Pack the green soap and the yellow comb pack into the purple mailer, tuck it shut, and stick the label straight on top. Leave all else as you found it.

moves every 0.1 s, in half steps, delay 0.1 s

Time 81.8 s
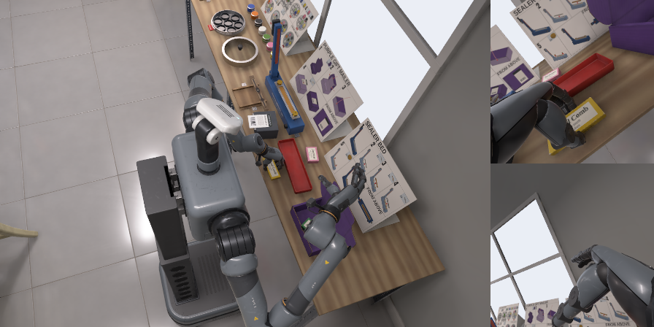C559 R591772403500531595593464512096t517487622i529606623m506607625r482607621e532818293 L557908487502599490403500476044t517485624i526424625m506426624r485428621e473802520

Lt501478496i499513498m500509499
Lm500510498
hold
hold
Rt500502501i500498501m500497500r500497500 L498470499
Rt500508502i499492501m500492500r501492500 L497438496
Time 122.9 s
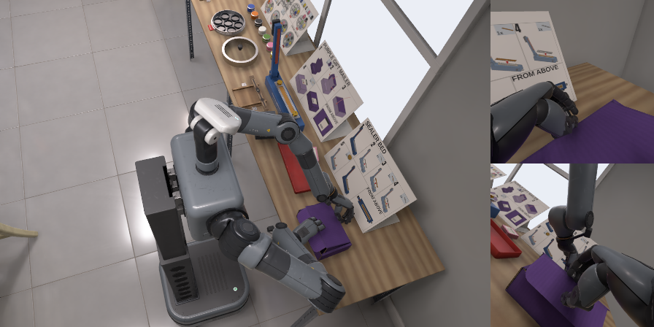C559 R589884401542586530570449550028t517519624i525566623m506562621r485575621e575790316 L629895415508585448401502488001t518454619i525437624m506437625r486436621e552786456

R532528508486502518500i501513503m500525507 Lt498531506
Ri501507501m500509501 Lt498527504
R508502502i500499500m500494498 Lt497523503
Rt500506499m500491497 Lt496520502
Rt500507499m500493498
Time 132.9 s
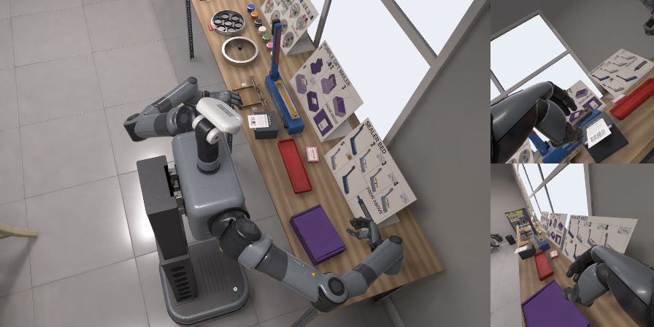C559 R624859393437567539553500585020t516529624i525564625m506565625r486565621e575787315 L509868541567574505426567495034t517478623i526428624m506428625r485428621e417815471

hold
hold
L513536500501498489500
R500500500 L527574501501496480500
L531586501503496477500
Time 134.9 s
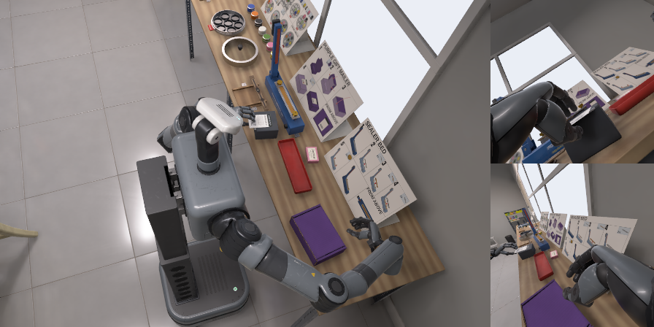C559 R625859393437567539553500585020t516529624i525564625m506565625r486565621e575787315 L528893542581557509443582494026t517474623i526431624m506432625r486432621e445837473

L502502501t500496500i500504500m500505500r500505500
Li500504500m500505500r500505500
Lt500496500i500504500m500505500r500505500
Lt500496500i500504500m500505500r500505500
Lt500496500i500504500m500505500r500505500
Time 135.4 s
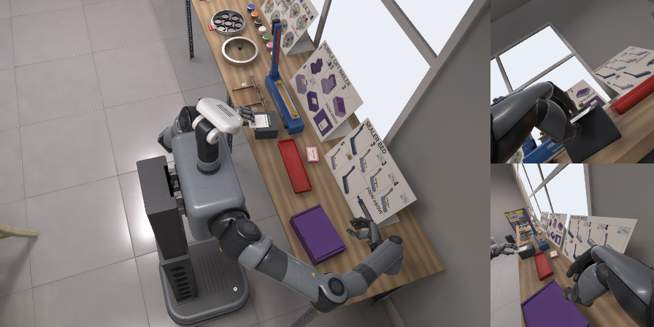C559 R625859393437567539553500585020t516529624i525564625m506565625r486565621e575787315 L528893542581557510443582493014t517469624i525437624m506439625r486439621e445837473

Lt500496500i500504500m500505500r500505500
Lt500496500i500504500m500505500r500505500
Lt500496500i500504500m500505500r500505500
Lt500496500i500504500m500505500r500505500
Lt500495500i500504500m500501499
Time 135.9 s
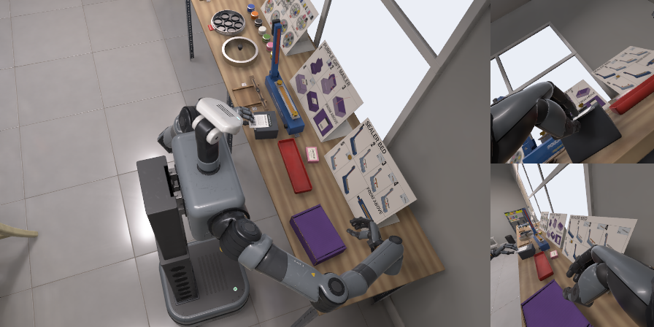C559 R625859393437567539553500585020t516529624i525564625m506565625r486565621e575787315 L528893542582557510443582493005t517465624i524442624m506445625r487446621e445837473

Li500504500
Lt500499499i500504500
Lt501494498i500501499m500504499r500502499
Lt501489496i500503498m500505498
Lt502483494i500505497m500506498r500502499
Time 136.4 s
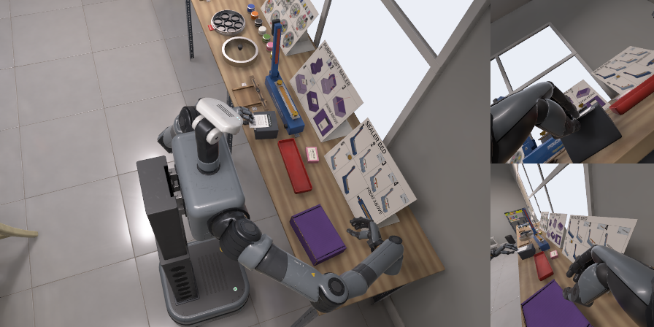C559 R624859393437567539553500585020t516529624i525564625m506565625r486565621e575787315 L528893542582557510443582494002t517464624i524446624m506445625r487448621e445837473

Li500506498
Lt502486496m500507498r500503499
Lt502488496m500507497
L500504500i500506497
L498494499r500504498
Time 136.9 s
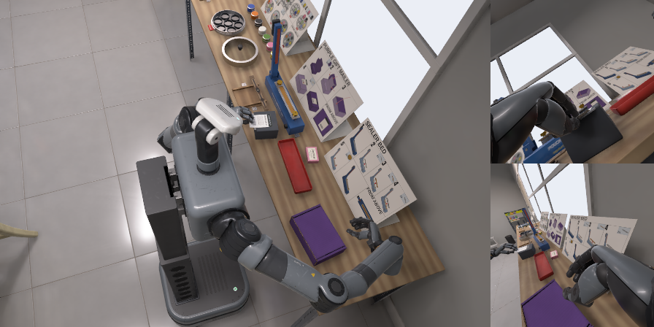C559 R624859393437567539553500585020t516529624i525564625m506565625r486565621e575787315 L528893542582557510444582494000t517460623i524446624m506445625r487448621e445837473

L494484499
L488474498
L484464496m500505498r500501500e466484491
L484460496
L486456497499498502500
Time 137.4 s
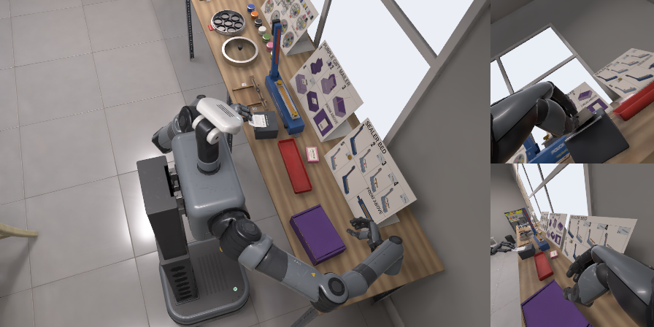C559 R625859393437567539553500585020t516529624i525564625m506565625r486565621e575787315 L526886542581557510443582494000t517459623i524446623m506447625r487450620e440835472

L489456494495488509500
L494456490490478515500
L498454487489474517500
L501454485491474518500e433442489
L503458486490472519500
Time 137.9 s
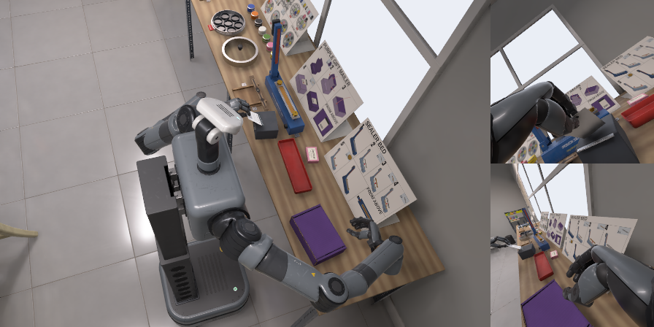C559 R625859393437567539553500585020t516529624i525564625m506565625r486565621e575787315 L523874540572567518436574478000t517459623i524446623m506447625r487450620e426827464

L508462484488472518500
L523466474492474516500
L540472458494474515500
L560484443495476513500e512432601
L573496435499478511500e540484582
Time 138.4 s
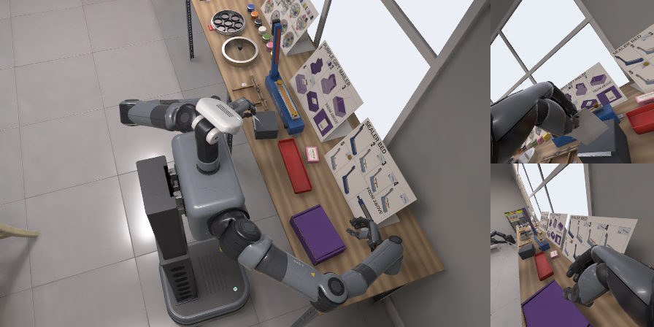C559 R624859393437567539553500585020t516529624i525564625m506565625r486565621e575787315 L532865530553580528434560454000t517459623i524446623m506447625r487450620e414799484

L580500434502480510500e554526560
L580500434501482512500e562554542
L579500433501482512500
L579500433500482509500
L581498432500482509500
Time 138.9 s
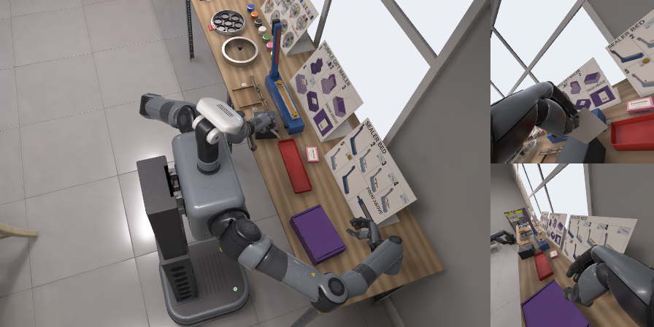C559 R624859393437567539553500585020t516529624i525564625m506565625r486565621e575787315 L553865511540584537439554442000t517459623i524446623m506447625r487450620e432816494

L580500430500482509500t501490497i500506498r500501500
L575500422501484507500
L563500416504488505500
L544500405509494496500
L526502400512500486500
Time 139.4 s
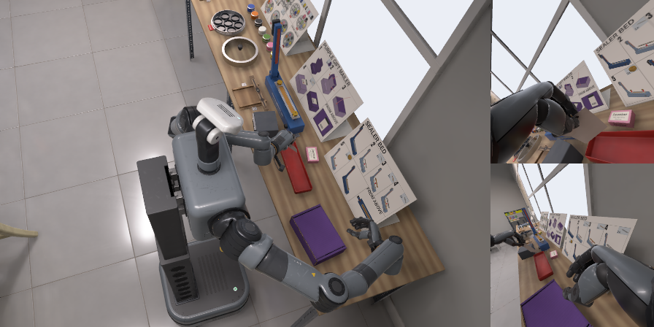C559 R625859393437567539553500585020t516529624i525564625m506565625r486565621e575787315 L571866489531584544445554437000t517459623i524446624m506447625r487451620e456837483

L517502396514504482500
L514502397516504483500
L514502397516504483500
L515504395516504483500
L514504397515504485500
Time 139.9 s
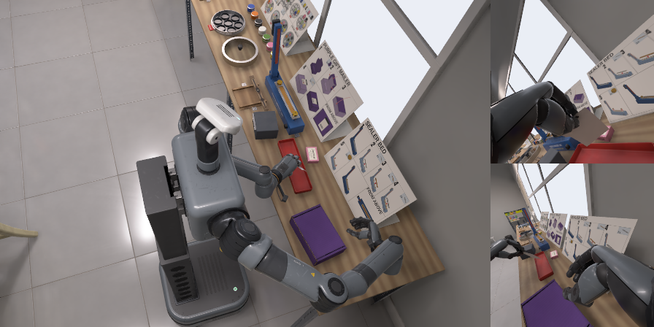C559 R624859393437567539553500585020t516529624i525564625m506565625r486565621e575787315 L576866463544572554452569446000t517459623i524446624m506447625r487451620e462843472

L514502397513504484500
L514502397514504482500
L512504405515504485500
L508502443509502491500e531502471
L503502481
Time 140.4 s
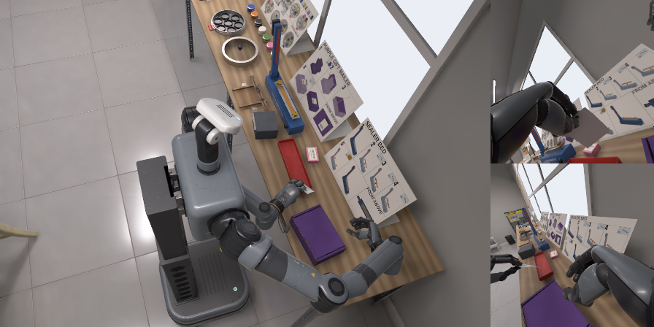C559 R625859393437567539553500585020t516529624i525564625m506565625r486565621e575787315 L580866436555557561462582458000t517459623i524446624m506447625r487451620e474847456

hold
hold
hold
hold
B500500496
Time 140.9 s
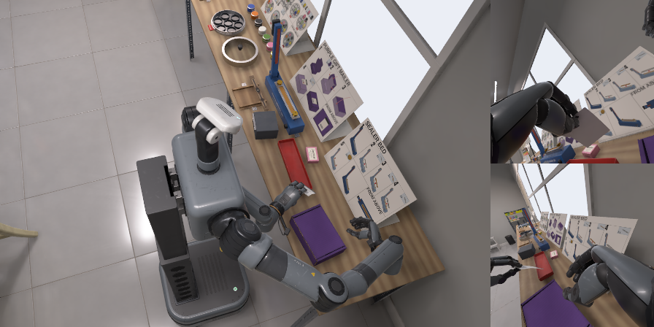C559 R624859393437567539553500585020t516529624i525564625m506565625r486565621e575787315 L580866436555557561462582458000t517459623i524446624m506447625r487451620e475847456

B500500484
B500500467
R500500496 L499498497 B500500451
B500500440
R499500493 B500500434
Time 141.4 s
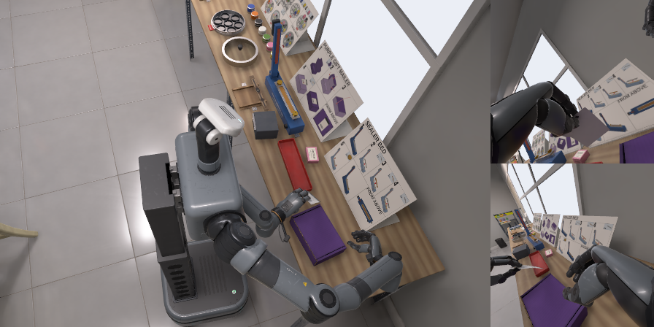C559 R624859376442567546562500578020t516529624i525564625m506565625r486565621e568787307 L584866424562557554457582462000t517459623i524446624m506447625r487451620e480847455

B500500433
Lt500491496i499507497r500501500 B500500436
R498498504 B500500444
B500500456
R501500503 B500500472
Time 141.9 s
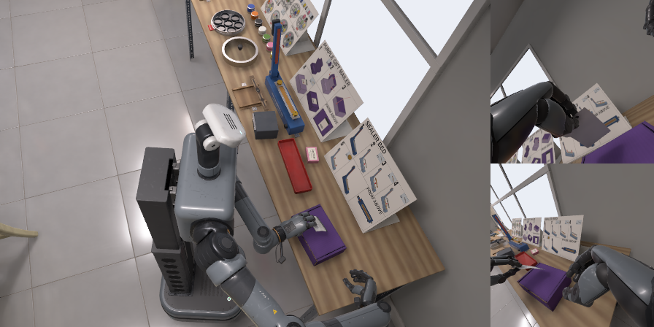C559 R614859339455567559580500560020t516529624i525564625m506565625r486565621e541787284 L588866396573557538449582474000t516459623i524447623m506447625r487452620e497847452

B500500488
R502500505 L502500505
hold
hold
R500500500
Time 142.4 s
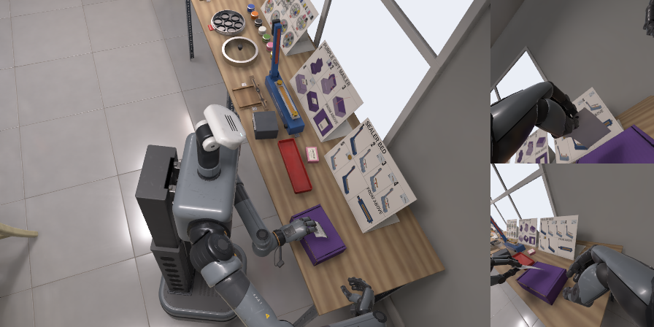C559 R613859337456567560581500559020t516529624i525564625m506565625r486565621e539787283 L588866394574557536449582475000t516460622i524447623m506447625r487452620e498847452

L499500497
hold
hold
hold
R499512545t500506500i499494500m500495500r500495500e497520505 L518510514502500501500
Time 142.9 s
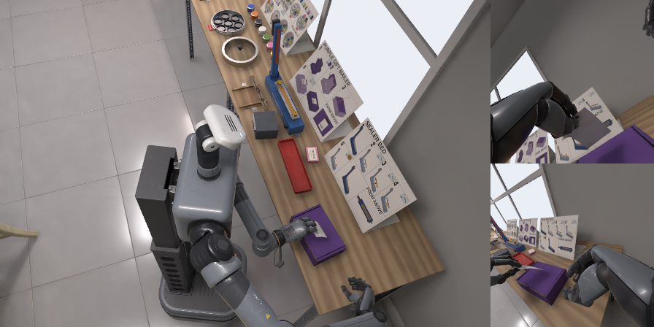C559 R613859337456567560581500559020t516529624i525564625m506565625r486565621e539787283 L588866394574557536449582475000t516460622i524447623m506447625r487452620e498847452

R496526588e500540513 L536522526505500503500
R497532605t500506500i499494500m500495500r500495500 L544526532505500503500
R500530606500502500500t500506500i499493500m500495500r500495500 L542526531503500504500
R499530604t500505500i499494500m500495500r500495500 L525530518503500504500
R496530602t500505500i499494500m500495500r500495500 L503532504
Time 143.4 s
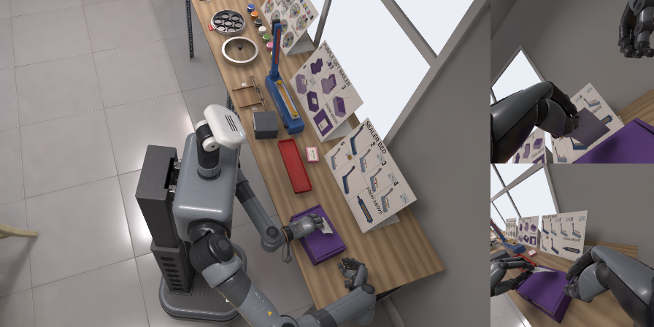C559 R613866361456567560581501558005t516536624i524556625m506558625r486559621e541794288 L597872401572558538447582478000t516460622i524447623m506447625r487452620e501846453

R494528601t500505500i500496499m500495500r500495500e528516542 L489532494
R496528602t501503499i500496499m500499500r500495500e531514548 L482532491
R497530603501502498500t501507498i500495498m500498499e529518552 L481532492
R496530602t501510496i499494497m500497498e525520554 L483534493
R492528588t501505499i500497499m500499500e520516552 L483532493
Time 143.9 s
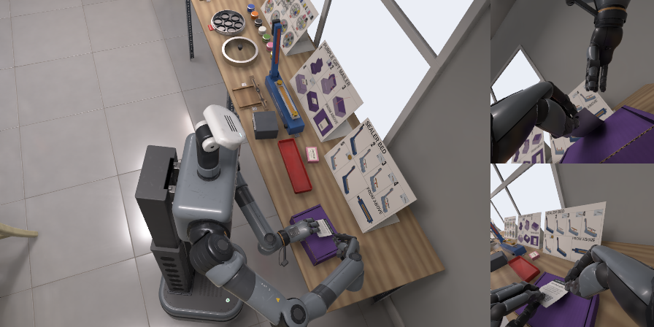C559 R612875389457567561581500558000t517541623i524552625m506553624r487552621e549800301 L594882399572557538447582479000t516460622i524447623m506447625r487452620e501847451

R484528573 L484530492
R476526553t501503499 L486528492
R468524539500502500500 L489522494
R471522530
R476526524
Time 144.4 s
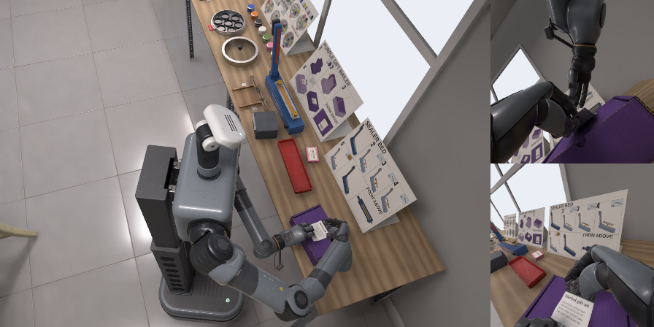C559 R606882406457567561582500558000t516542623i524552625m506553625r487551621e552804311 L591889398572557538447582479000t516460622i524447623m506447625r487452620e501846448

R485526515 L500500500
R494524506
R500522500i500497499
R498522499 Lt501491497m500506497r500501500
R500514500
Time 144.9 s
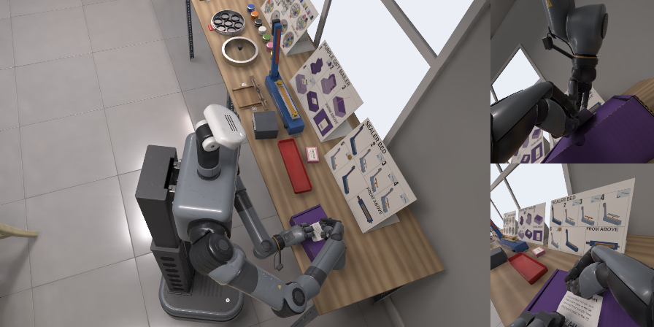C559 R604889409457567561582500557000t516541623i524552625m506553625r487551621e550810315 L591889397572557538446582479000t516460622i524447623m506447625r487452620e501846448

hold
hold
R499510497t501503499 L502498501t501493498i500505499m500504498
R501512498 L502494501t500498499i500502499m500501499
R501514498 L504492502t500501500i500499500m500499500r500499500
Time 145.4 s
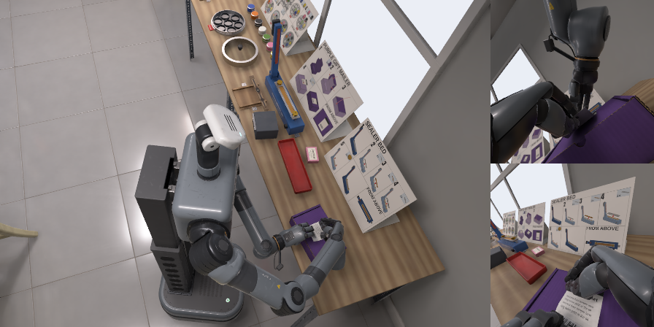C559 R604889409458567561582499557000t516541623i524552625m506553625r487550620e550810315 L591889398572557538447582479000t517460623i524447624m506448625r487453620e501846448

R502516496 L504494502t500501500i500498500m500498500r500498500
L502494501t500502500i500497500m500498500r500497500
R500514496 L501494498t500503500i500497500m500497500r500497500
L497496496t500507500i501494500m500493500r499492500
L492496494t500510500i501492501m500490500r499486501
